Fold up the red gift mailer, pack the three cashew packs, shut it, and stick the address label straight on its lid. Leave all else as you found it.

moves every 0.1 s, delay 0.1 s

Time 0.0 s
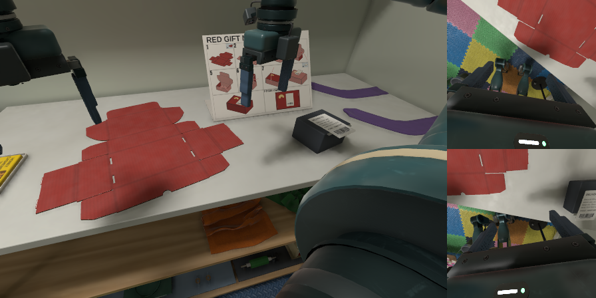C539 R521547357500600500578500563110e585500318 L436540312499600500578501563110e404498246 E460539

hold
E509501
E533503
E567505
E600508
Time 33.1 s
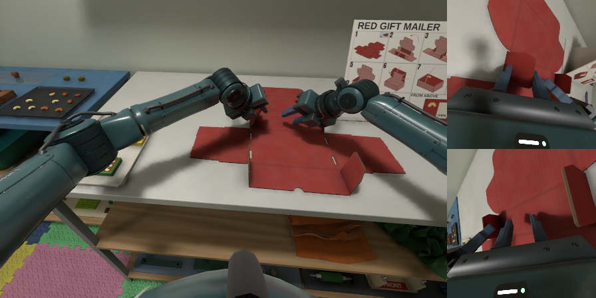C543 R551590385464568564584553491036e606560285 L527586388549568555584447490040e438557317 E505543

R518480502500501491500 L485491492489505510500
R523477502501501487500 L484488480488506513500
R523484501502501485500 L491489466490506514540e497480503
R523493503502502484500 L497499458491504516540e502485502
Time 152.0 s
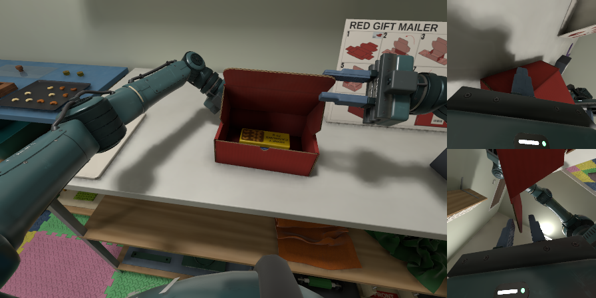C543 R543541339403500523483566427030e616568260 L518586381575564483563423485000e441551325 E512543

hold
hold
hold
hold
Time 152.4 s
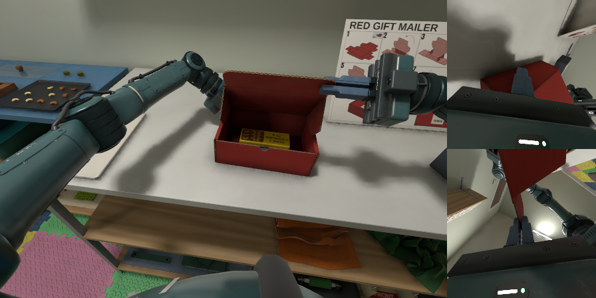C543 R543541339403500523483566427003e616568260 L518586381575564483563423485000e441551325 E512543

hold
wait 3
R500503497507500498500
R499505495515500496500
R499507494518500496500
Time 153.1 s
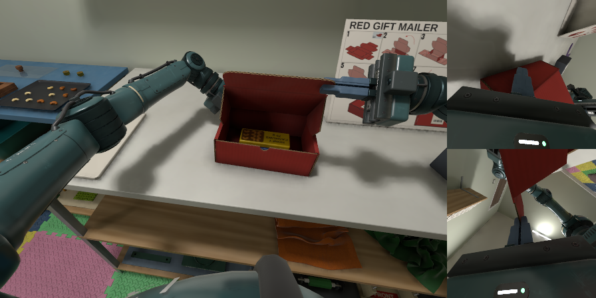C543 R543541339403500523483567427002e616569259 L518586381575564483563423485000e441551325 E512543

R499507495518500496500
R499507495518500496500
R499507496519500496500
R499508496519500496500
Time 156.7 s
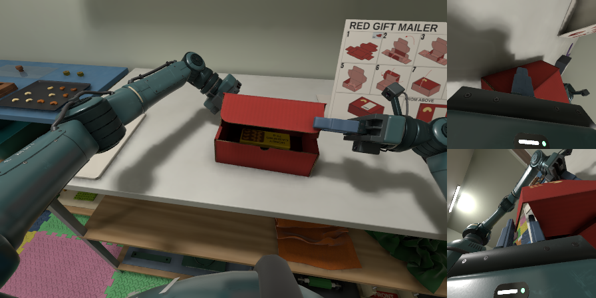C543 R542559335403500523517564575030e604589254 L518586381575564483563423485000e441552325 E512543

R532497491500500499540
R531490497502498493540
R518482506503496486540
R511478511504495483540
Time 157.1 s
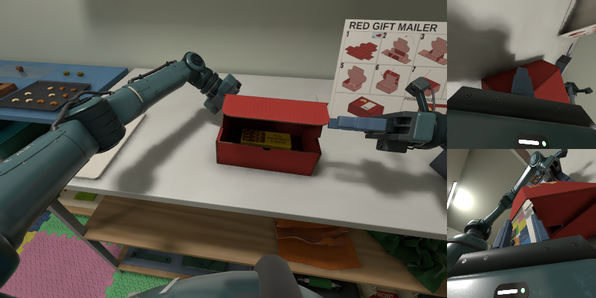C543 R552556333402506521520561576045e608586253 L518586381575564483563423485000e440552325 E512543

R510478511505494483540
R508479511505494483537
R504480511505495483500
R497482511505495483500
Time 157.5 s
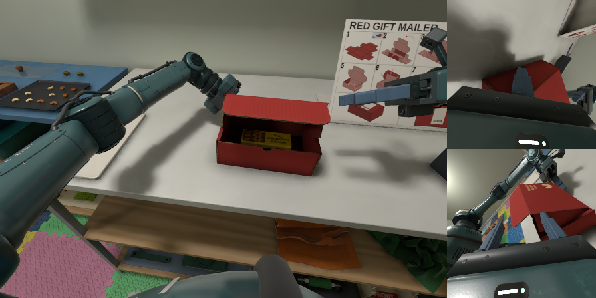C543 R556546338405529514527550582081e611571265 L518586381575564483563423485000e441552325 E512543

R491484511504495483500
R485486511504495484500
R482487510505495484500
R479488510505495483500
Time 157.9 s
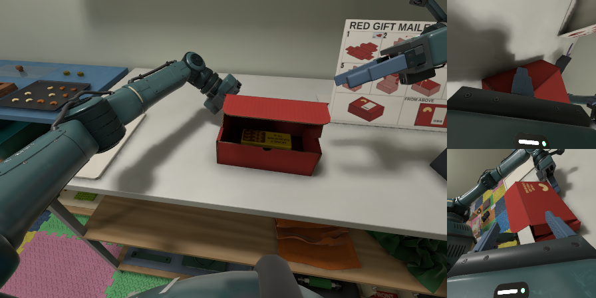C543 R552540343414551509531538587095e607558276 L518586381575564483563423485000e441552325 E512543

R477491510505495483500
R473495509505495483500
R470500509505495483500
R467504508505495483500
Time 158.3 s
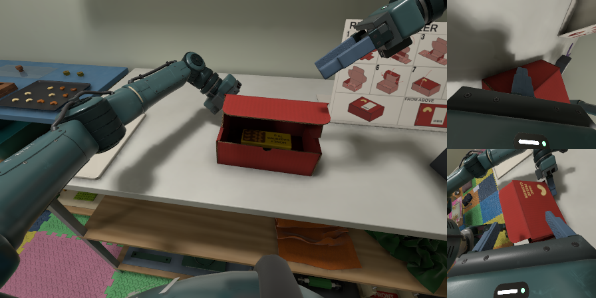C543 R541537347429570507532523592095e600546286 L518586381575564483563423485000e441552325 E512543

R465506508505495484500
R465506508505495484500
R465506508504494483500e470476513
R464506508504494483500
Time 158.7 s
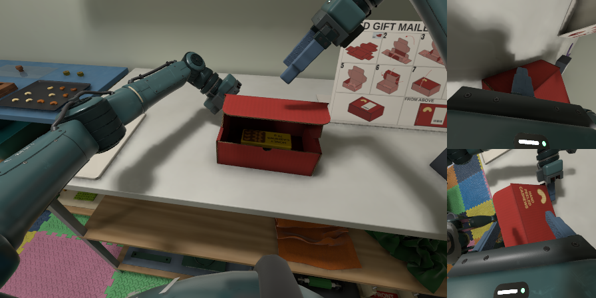C543 R527539350448585507528509596095e588538293 L518586381575564483563423485000e441552325 E512543

R467506508505495485500
R480504505504497491500
R493501502
hold
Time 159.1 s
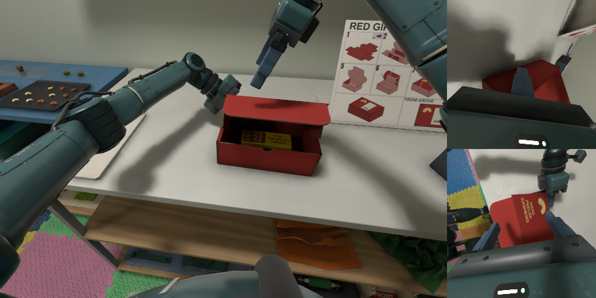C543 R516541353463593509522500597095e576530298 L518586381575564483563423485000e441552325 E512543

R501500500500501500500
R500500500
hold
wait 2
R500512495500499500500 L501500499500499500500
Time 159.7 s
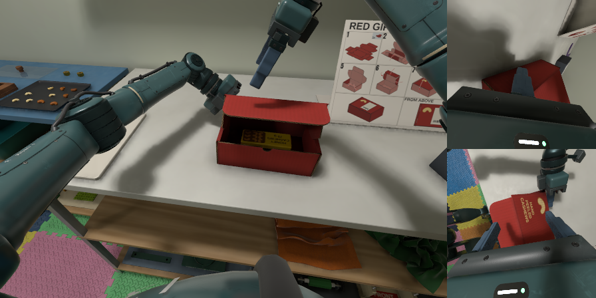C543 R516541353464593509523500597095e575529298 L518586381575564483563423485000e441552325 E512543

R500525490500498500500 L502500498500498500500
R501531489
R500529489500498500500
R499525492
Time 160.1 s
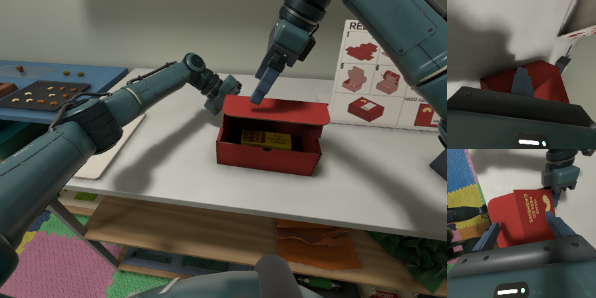C543 R516548350464593509522499598095e579536297 L518586380575564484563423486000e439552324 E512543

R500522496
R500519502
R501518505499500500500
R502516508
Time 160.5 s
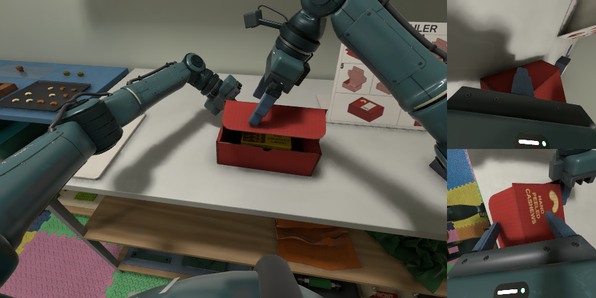C543 R516559348463593508520500598095e582543296 L518586380575564484563423486000e439552324 E512543

R502515509
R502512509
R502510509
R501508508
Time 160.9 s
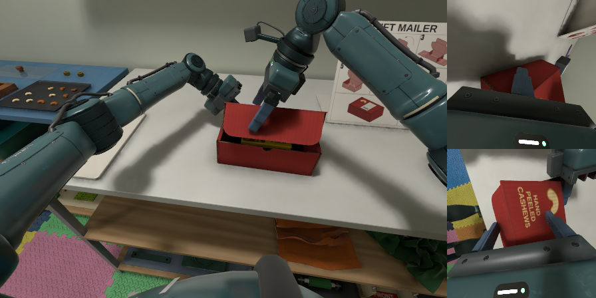C543 R516565351463593507520501598096e581546296 L518586380575564484563423486000e439552324 E512543

R501507507
hold
R500502503
hold
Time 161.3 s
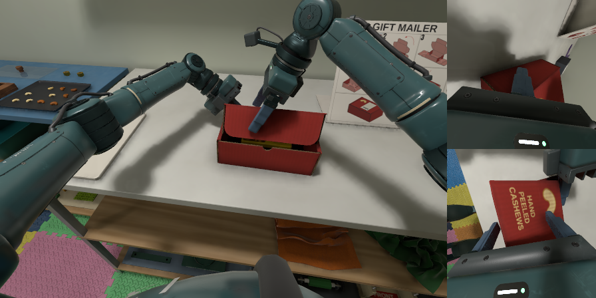C543 R517568353463593507520501598096e580546296 L518586380575564484563423486000e439552324 E512543

hold
hold
R501504502
R503507502
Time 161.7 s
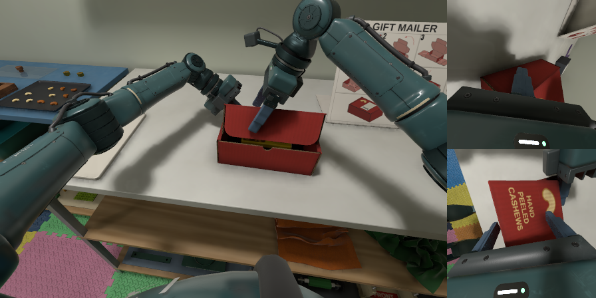C543 R517568353463593507520501598096e580546296 L518586380575564484563423486000e439552324 E512543

R503509502
R502511501
R501513500
R501514499
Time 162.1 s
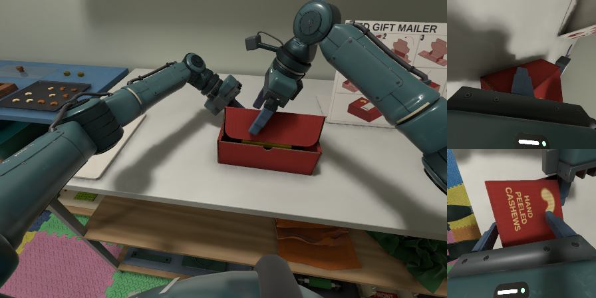C543 R517570354463593508520499598096e581548296 L519586381575564484563423486000e439552325 E512543

R501514496
R500515494497500500514
R500515493494500500500
R499512493491500501500
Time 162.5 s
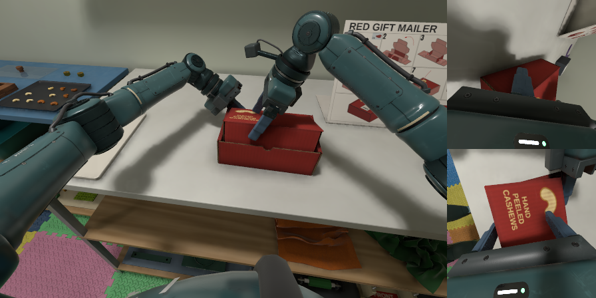C543 R517573353463593509520498598096e583550295 L519586380575564484563423486000e439552325 E512543

R499511495489501502500
R500510496489500502500
R500508496492500501500
hold
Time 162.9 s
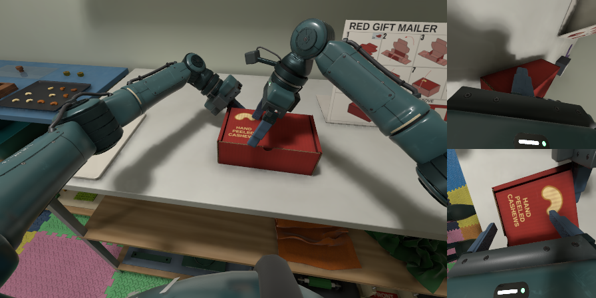C543 R517576351461592501520508598110e581551295 L519586380575564484563423486000e439552325 E512543

hold
R501489495 L502480509
R505471493496500500500e501482503 L503459515
R515461489503501499500e515482497 L497449507503502501500
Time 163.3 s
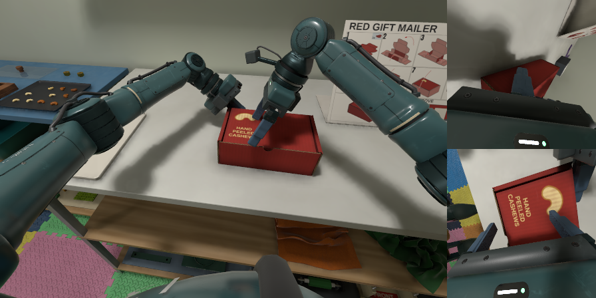C543 R517575350461592498520511597110e581551295 L519584382575564484563423487000e441550325 E512543

R526467483508502498460e530489489 L487453496506504503500
R533474479511502498460 L475465490510507504500
R536479477512501497460 L469477487513510505500
R537481477512501497460 L466486487514511505500
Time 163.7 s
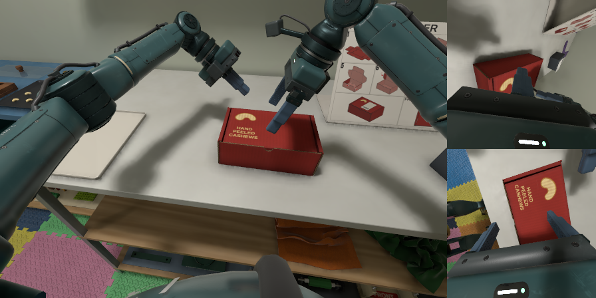C543 R527560344463593508522500598097e591545291 L514564382572568486564427476000e437540326 E512543

R537481476513502497460 L467489487515512505500
R538481476513502497460 L472490488514512505500
R538481477513501497460 L478489490514513505500
R538481477513501497467 L485488492514513505500e487490496
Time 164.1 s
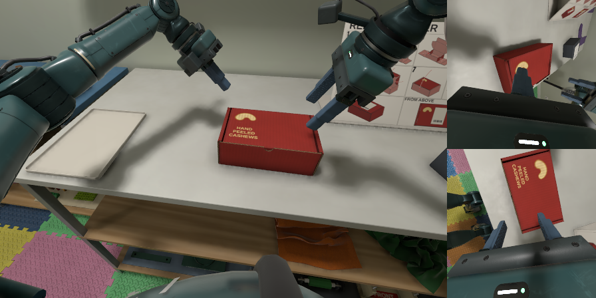C543 R542552334468591527524481595061e607545280 L500559376564576490563440451000e423538323 E512543

R535482478512501497500 L490488493513514504500e491487497
R521488486507501498500 L495488494513514504500e496491498
R507496495 L497489495513514504500e500493500
L499489496512514504500e503492501
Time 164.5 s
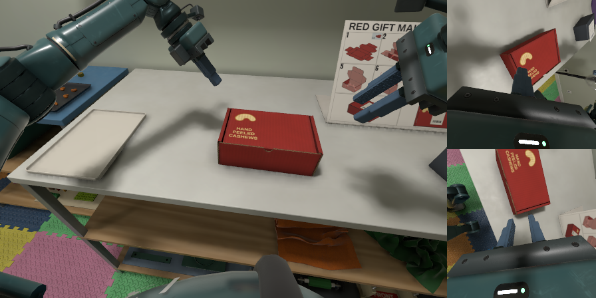C543 R556545326472586542525464590028e618544268 L495554373558581494554456428000e418534322 E512543

L501487497512514504500e503490500
L503487496513514504500
L504489497512514504500
L504488497512515503500
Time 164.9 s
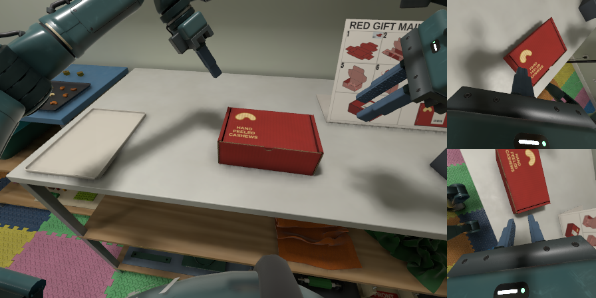C543 R556544325472587542525465590028e618544268 L495548371552585499540474412000e419530322 E512543

L504487497512515503500
L503487497513514504500
L503488497512513504500
L502493499507508502500
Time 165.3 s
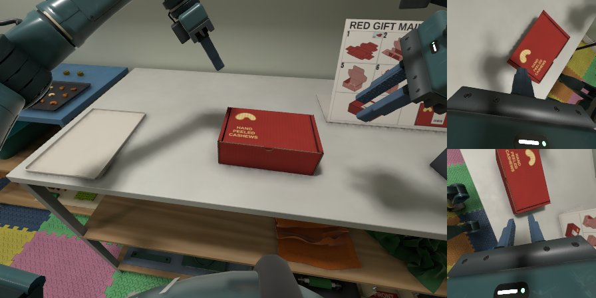C543 R556544325472587541525465590028e618544268 L497543370548588504520493402000e421527322 E512543

L501498500502503500500
hold
L500500500500500500500
hold
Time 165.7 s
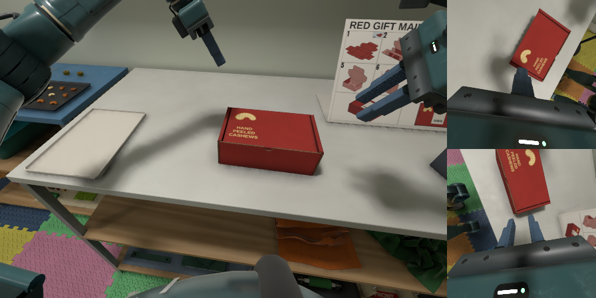C543 R556544325472587541525465590028e618544268 L497541370547588506513500401000e422526322 E512543

B499503497
B498508492
B497515486
B496520480
B495525475
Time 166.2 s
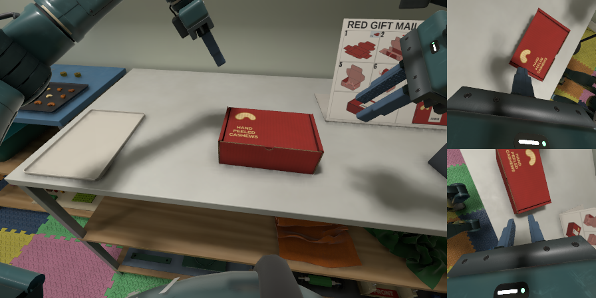C543 R556544325472587541525465590028e618544268 L497541370546588506513500401000e422526322 E512543

B494529471
B493533468
B492535465
B492536464
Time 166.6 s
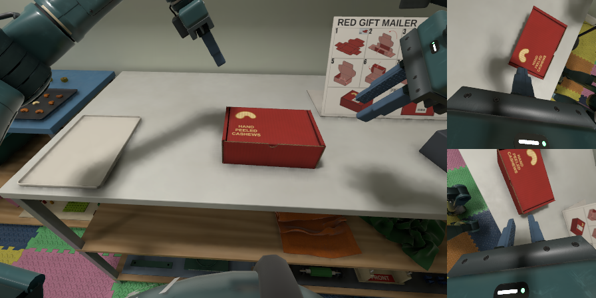C543 R556544325472587541525465590028e617544266 L497541370546588506513500401000e421526323 E512543

B493536463
B493536464
B493535465
B493532468
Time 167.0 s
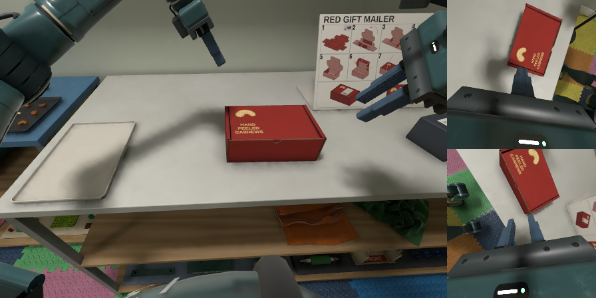C543 R556544325472587541525465590028e618544267 L497541370546588506513500401000e422526322 E512543

B494528472
B495523477
B496519481
B497513486
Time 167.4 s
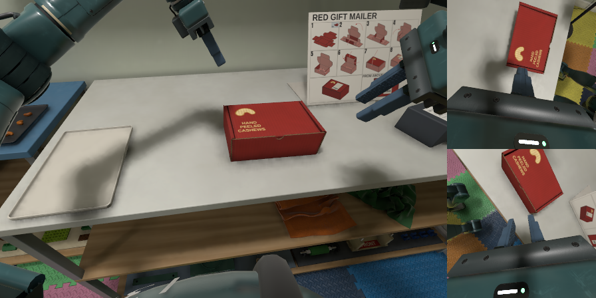C543 R556544325472587541525465590028e618544268 L497541370546588506513500401000e422526322 E512543

B498507492
hold
hold
hold
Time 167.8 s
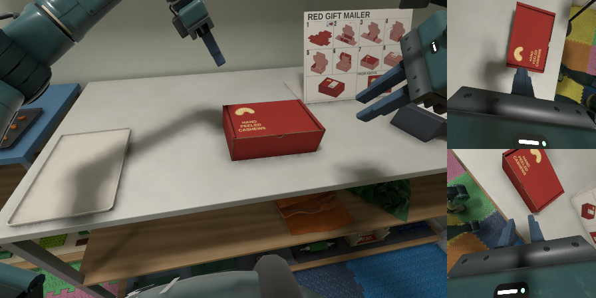C543 R556544325472587541525465590028e618544268 L497541370546588506513500401000e422526322 E512543

hold
hold
R500504500e500504500 L500504500e500504500
R500512500e500512500 L500512500e500512500
R500521500e500520500 L500521500e500520500
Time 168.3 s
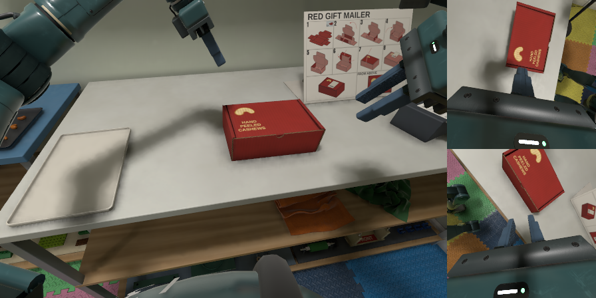C543 R556544325472587542525465590028e618544268 L497541370547588506513500401000e422526322 E512543

R500525500e500524499 L500525500e499524500
R500524500e501522498 L500524500e499523500
R500522500e501521499 L500522500e499521500
R500520500e500520500 L500521500e500520500
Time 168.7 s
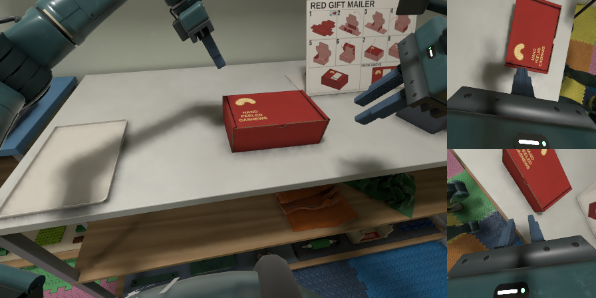C543 R556546325472587541525465590028e618545267 L497543370547588506513500401000e421527322 E512543

R500515500e499517502 L500515500e501517500
Re499509502 Le502509500
hold
hold
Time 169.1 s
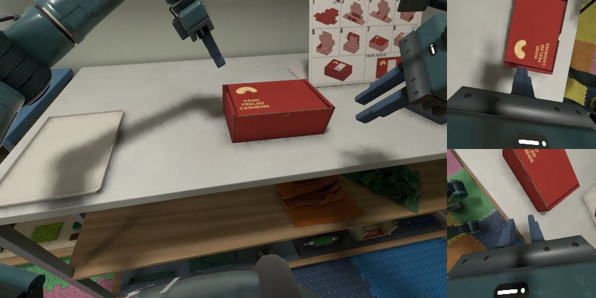C543 R556545325472587541525465590028e618544267 L497541370546588506513500401000e422526322 E512543

hold
hold
E497500
E479497
E448492
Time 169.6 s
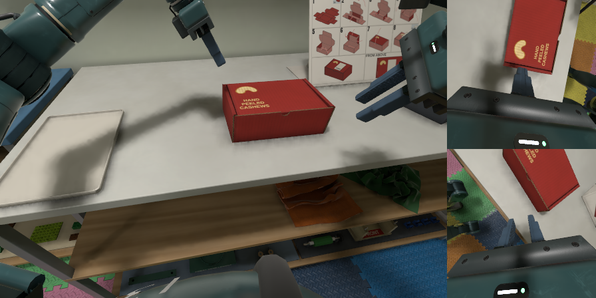C543 R556545326472587541525465590028e618544268 L497541370546588506513500401000e421526322 E512543

E416487
E397484
E398484
E421488
